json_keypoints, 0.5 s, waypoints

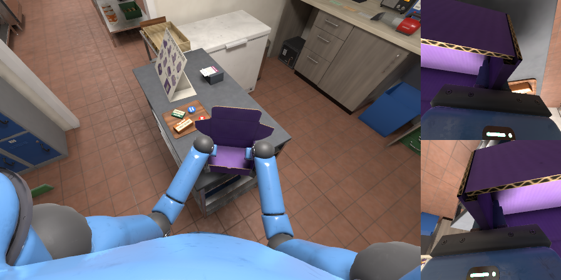R 525 -155 68, 37 0 -93, 2 100 0, 13. L 526 66 68, 37 -1 -93, 2 100 0, 13. Base. Camera 100 7 837, 55 6 -83, 10 -99 0
{"right": {"points": [479.9, -154.3, 179.3, 524.4, -171.5, 68.0, 525.0, -138.2, 68.1]}, "left": {"points": [481.6, 66.5, 179.8, 526.4, 82.3, 68.4, 525.9, 49.0, 68.4]}, "base": [0.0, 0.0, 0.000]}

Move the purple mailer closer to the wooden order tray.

{"right": {"points": [480.0, -155.5, 180.2, 524.5, -168.6, 68.8, 524.9, -143.6, 68.9]}, "left": {"points": [482.4, 67.7, 180.6, 526.9, 79.1, 69.1, 526.7, 55.2, 69.2]}, "base": [-20.9, 90.6, -0.088]}
